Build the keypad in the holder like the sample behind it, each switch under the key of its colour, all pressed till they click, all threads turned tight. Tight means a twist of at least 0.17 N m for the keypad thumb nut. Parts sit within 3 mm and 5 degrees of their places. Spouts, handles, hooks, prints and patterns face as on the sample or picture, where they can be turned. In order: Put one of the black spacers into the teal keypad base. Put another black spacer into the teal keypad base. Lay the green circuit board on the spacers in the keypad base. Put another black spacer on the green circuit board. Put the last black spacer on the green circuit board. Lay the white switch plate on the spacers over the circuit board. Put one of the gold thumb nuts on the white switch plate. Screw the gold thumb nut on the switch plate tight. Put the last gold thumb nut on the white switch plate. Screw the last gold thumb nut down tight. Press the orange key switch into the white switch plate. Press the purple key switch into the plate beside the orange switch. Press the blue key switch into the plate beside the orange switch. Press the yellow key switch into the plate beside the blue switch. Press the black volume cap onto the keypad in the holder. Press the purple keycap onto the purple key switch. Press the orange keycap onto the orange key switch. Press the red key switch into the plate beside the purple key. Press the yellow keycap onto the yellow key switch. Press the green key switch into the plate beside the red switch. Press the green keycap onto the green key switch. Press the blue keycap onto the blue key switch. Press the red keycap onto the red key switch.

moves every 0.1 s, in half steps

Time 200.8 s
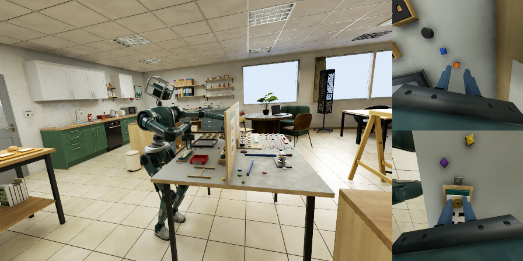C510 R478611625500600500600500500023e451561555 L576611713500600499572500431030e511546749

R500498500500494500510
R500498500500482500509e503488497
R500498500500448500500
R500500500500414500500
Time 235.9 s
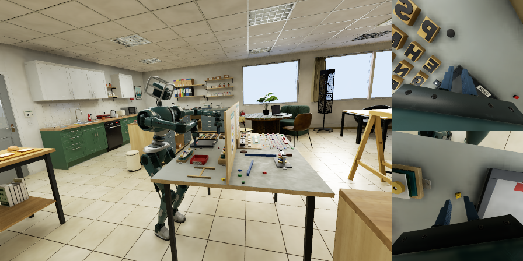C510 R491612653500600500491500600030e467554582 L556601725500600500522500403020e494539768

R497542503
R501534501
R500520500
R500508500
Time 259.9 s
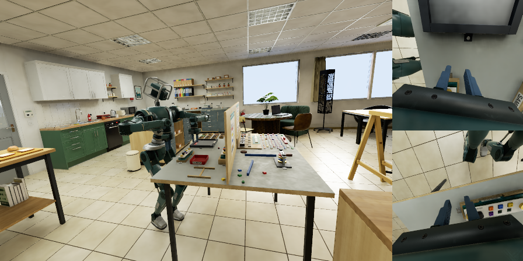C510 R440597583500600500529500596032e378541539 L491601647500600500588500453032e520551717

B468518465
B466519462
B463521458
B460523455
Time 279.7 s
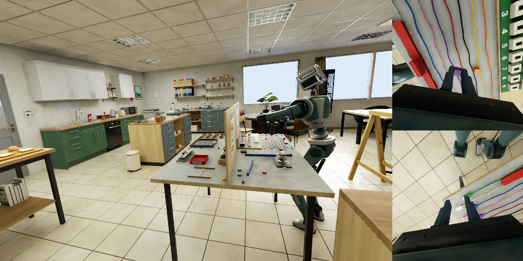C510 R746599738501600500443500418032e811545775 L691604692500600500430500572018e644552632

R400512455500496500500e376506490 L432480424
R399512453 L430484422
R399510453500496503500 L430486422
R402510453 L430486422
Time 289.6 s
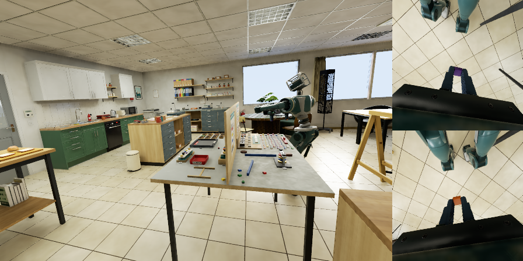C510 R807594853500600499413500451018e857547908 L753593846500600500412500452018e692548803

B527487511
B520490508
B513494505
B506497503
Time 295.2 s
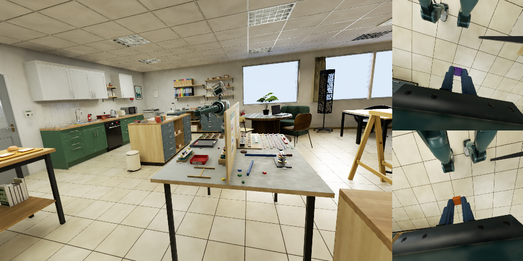C510 R541594934501600500478500402018e534547999 L510593890500600500477500403018e501548816

B507502503
hold
hold
hold
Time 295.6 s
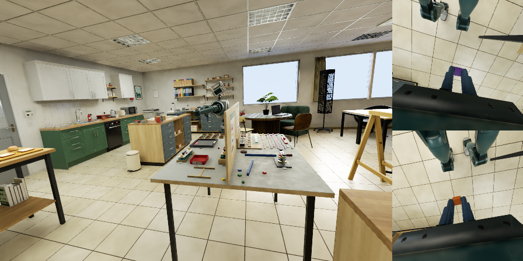C510 R539594933501600500478500402018e531547999 L509593889500600500477500403018e500548815

B501500501
B504500503
B509500507
B514500512
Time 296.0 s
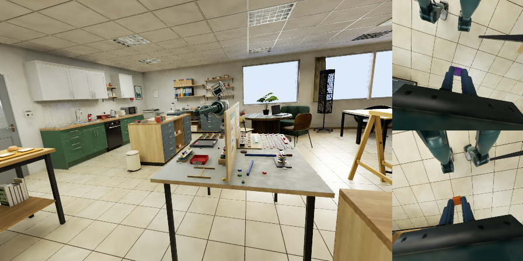C510 R537594933500600500480500402018e529547999 L507593889500600500478500402018e499548815

B519500517
B523500522
B528501526
B533501531
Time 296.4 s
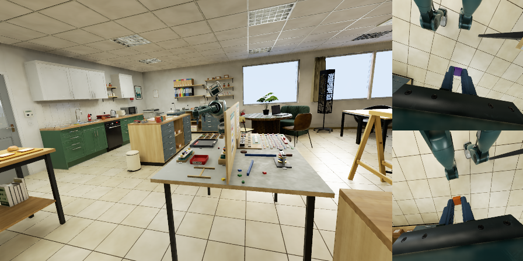C510 R525594931500600500486500401018e513547999 L498593885500600500485500401018e495548811

B538501534
B543501539
B546501542
B550501545
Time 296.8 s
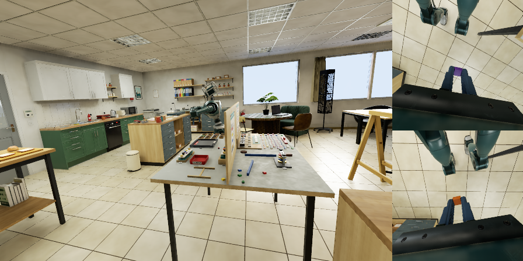C510 R504594926501600500498500400018e486547999 L483593877500600500496500400018e489548804

B554502549
B557502552
B561502556
B564503558
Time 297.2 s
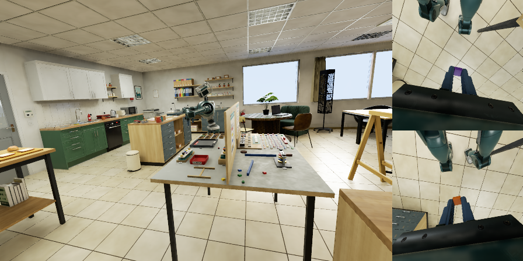C510 R477594916501600500513500401018e449547986 L464593864500600500512500401018e482548793

B567503561
B569503563
B570503565
B573504567
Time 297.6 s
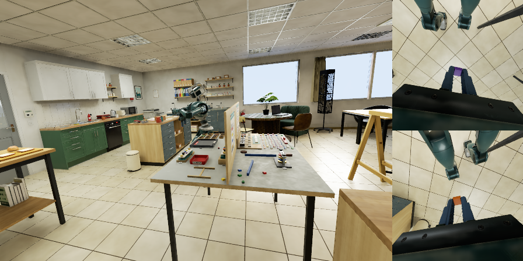C510 R448594898501600500531500405018e407547962 L444593845500600500530500405018e475548778

B574504568
B577504570
B577504570
B578505572
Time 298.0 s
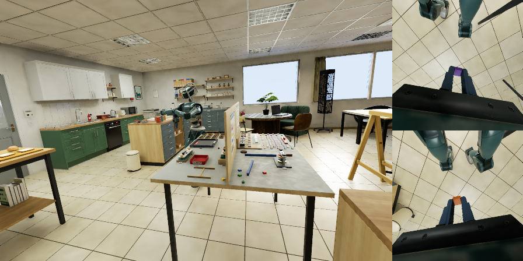C510 R420594873501600500550500413018e368547927 L427593820500600500549500413018e471548761

B577505571
B577504570
B578504571
B577504571
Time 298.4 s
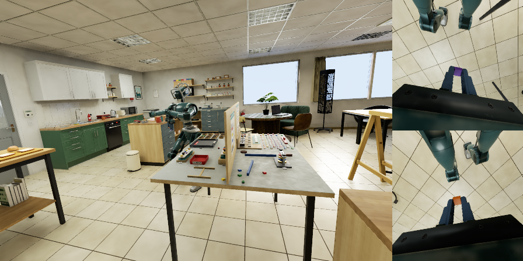C510 R397594842501600500567500426018e336547884 L415593791500600500566500425018e471548743

B576504569
B575504568
B572503566
B569503564
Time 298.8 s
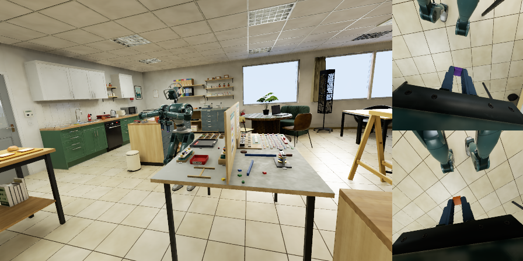C510 R382594808501600500580500440018e313547837 L410593763500600500579500439018e474548726

B567503562
B566503560
B563503557
B559502554
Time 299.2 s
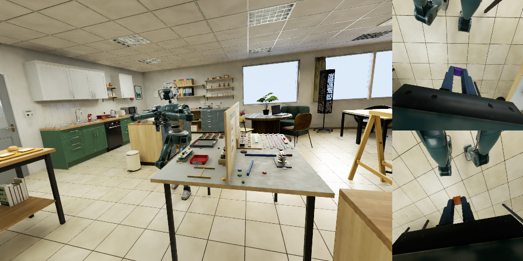C510 R375594777501600501589500455018e302547793 L410593737500600500589500454018e479548712

B556502551
B552502547
B548502544
B544501541
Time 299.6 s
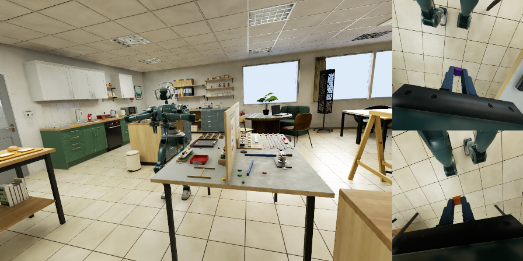C510 R373594752501600501595500467018e298547757 L413593717500600500594500466018e486548701

B540500537
B536500532
B530500528
B526501524
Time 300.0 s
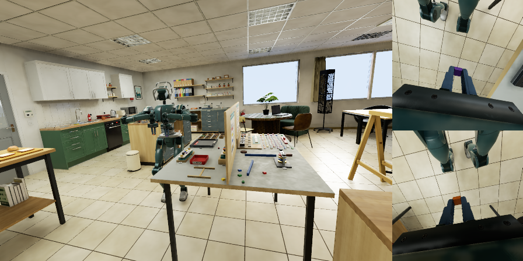C510 R374594736501600501597500476018e299547731 L417593704500600500597500475018e491548694

B521500519
B516500514
B511500510
B506500506
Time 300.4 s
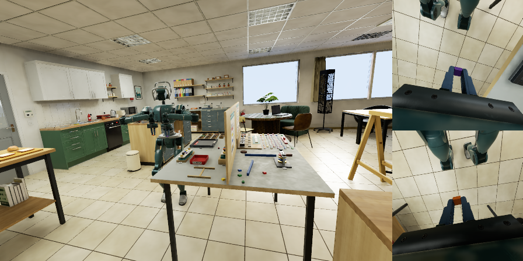C510 R374594728501600501598500480018e300547720 L419593699500600500598500479018e493548691

hold
hold
hold
hold
hold
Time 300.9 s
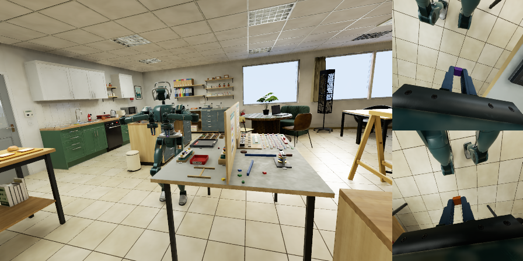C510 R374594728500600501598500480018e300547719 L419593699500600500598500479018e493548691

B501499501
B505497506
B510494512
B516491519
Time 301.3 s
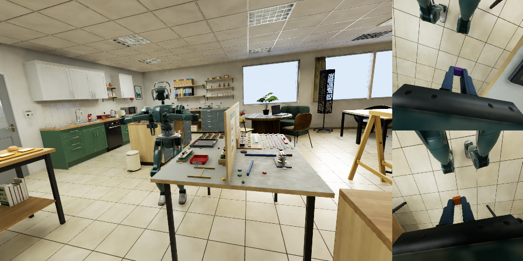C510 R374594725500600500598500482018e300547715 L419593697500600500598500481018e493548691

B521488526
B526486532
B531483538
B536480544
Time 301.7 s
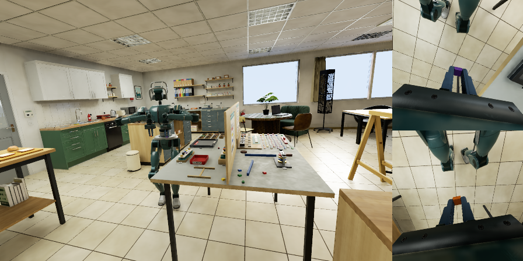C510 R371594713500600501600500492018e298547697 L419593689500600500600500491018e494548690

B541478550
B545476555
B549474559
B553472564
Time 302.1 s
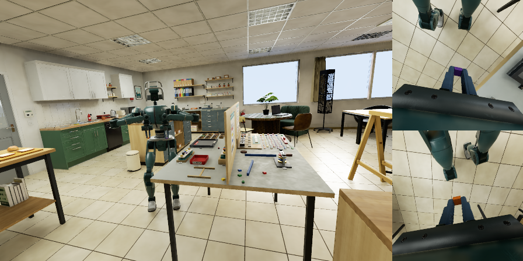C510 R369594691500600501600500509018e300547665 L421593675500600500600500507018e494548689

B557471568
B560470572
B563468576
B564467578
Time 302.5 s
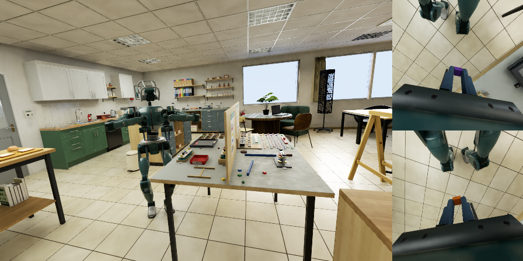C510 R373594662500600501596500530018e310547624 L426593658500600500596500528018e495548687

B565467578
B567466580
B569465582
B568466582
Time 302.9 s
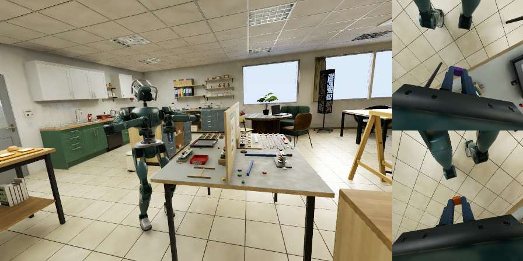C510 R383594633500600501586500551018e331547581 L436593641500600500587500550018e496548685

B569466583
B568466582
B567466580
B565467577
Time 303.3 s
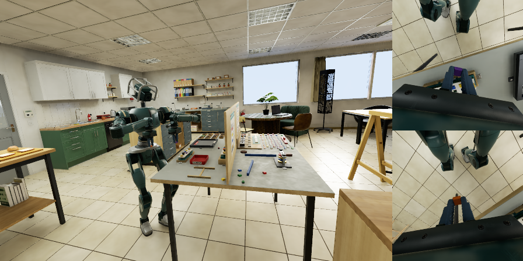C510 R401594606500600501572500570018e362547544 L450593626500600500573500569018e498548684

B563468576
B560469573
B557471569
B554472565
